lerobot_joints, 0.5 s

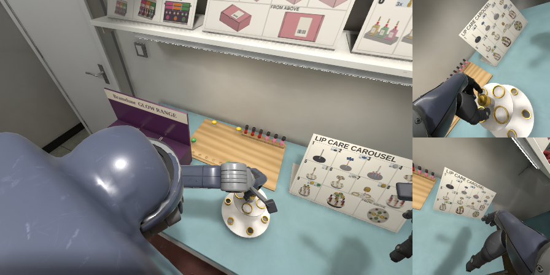R joints -32 43 20 113 -23 -115 -5, 479 -116 377, 0 0 -100, 100 0 0, 96, tips 15 -12 123, 21 106 124, 4 106 125, -13 107 122, -28 104 102. L joints 81 44 -112 124 13 -76 50, 399 188 199, 0 -1 -100, -100 -4 0, 24, tips 14 -20 124, 15 -74 125, 7 -44 74, -10 -40 66, -22 -39 60. Torso joints 745. Base. Head 51 46. Camera 84 64 788, 44 54 -72, 77 -63 0
{"right_j1.pos": -32.0, "right_j2.pos": 43.0, "right_j3.pos": 19.8, "right_j4.pos": 113.2, "right_j5.pos": -23.3, "right_j6.pos": -114.6, "right_j7.pos": -4.6, "right_grip.pos": 100, "right_thumb_x.pos": 15.0, "right_thumb_y.pos": -12.0, "right_thumb_z.pos": 123.1, "right_index_x.pos": 21.1, "right_index_y.pos": 105.6, "right_index_z.pos": 124.2, "right_middle_x.pos": 4.0, "right_middle_y.pos": 106.3, "right_middle_z.pos": 125.3, "right_ring_x.pos": -12.5, "right_ring_y.pos": 106.7, "right_ring_z.pos": 121.6, "right_little_x.pos": -28.1, "right_little_y.pos": 104.4, "right_little_z.pos": 102.2, "left_j1.pos": 81.2, "left_j2.pos": 43.7, "left_j3.pos": -111.7, "left_j4.pos": 124.1, "left_j5.pos": 13.2, "left_j6.pos": -76.2, "left_j7.pos": 50.1, "left_grip.pos": 25, "left_thumb_x.pos": 14.4, "left_thumb_y.pos": -19.6, "left_thumb_z.pos": 124.1, "left_index_x.pos": 14.7, "left_index_y.pos": -74.2, "left_index_z.pos": 125.4, "left_middle_x.pos": 6.6, "left_middle_y.pos": -43.9, "left_middle_z.pos": 74.5, "left_ring_x.pos": -10.1, "left_ring_y.pos": -40.2, "left_ring_z.pos": 65.9, "left_little_x.pos": -21.6, "left_little_y.pos": -39.0, "left_little_z.pos": 59.7, "t1.pos": 744.8, "forward.pos": 0.0, "left.pos": 0.0, "turn_left.pos": 0.0, "pan.pos": 50.6, "tilt.pos": 45.6}

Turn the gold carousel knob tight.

{"right_j1.pos": -32.0, "right_j2.pos": 43.0, "right_j3.pos": 19.8, "right_j4.pos": 113.2, "right_j5.pos": -23.3, "right_j6.pos": -114.6, "right_j7.pos": -4.6, "right_grip.pos": 100, "right_thumb_x.pos": 14.9, "right_thumb_y.pos": -12.0, "right_thumb_z.pos": 123.1, "right_index_x.pos": 21.1, "right_index_y.pos": 105.6, "right_index_z.pos": 124.3, "right_middle_x.pos": 3.9, "right_middle_y.pos": 106.3, "right_middle_z.pos": 125.3, "right_ring_x.pos": -12.6, "right_ring_y.pos": 106.7, "right_ring_z.pos": 121.6, "right_little_x.pos": -28.2, "right_little_y.pos": 104.3, "right_little_z.pos": 102.2, "left_j1.pos": 78.3, "left_j2.pos": 38.7, "left_j3.pos": -111.0, "left_j4.pos": 123.9, "left_j5.pos": 5.6, "left_j6.pos": -84.6, "left_j7.pos": 57.3, "left_grip.pos": 25, "left_thumb_x.pos": 14.5, "left_thumb_y.pos": -19.5, "left_thumb_z.pos": 124.1, "left_index_x.pos": 14.7, "left_index_y.pos": -74.1, "left_index_z.pos": 125.4, "left_middle_x.pos": 6.6, "left_middle_y.pos": -44.0, "left_middle_z.pos": 74.6, "left_ring_x.pos": -10.1, "left_ring_y.pos": -40.4, "left_ring_z.pos": 65.9, "left_little_x.pos": -21.5, "left_little_y.pos": -39.5, "left_little_z.pos": 59.0, "t1.pos": 744.8, "forward.pos": 0.0, "left.pos": 0.0, "turn_left.pos": 0.0, "pan.pos": 50.6, "tilt.pos": 45.6}
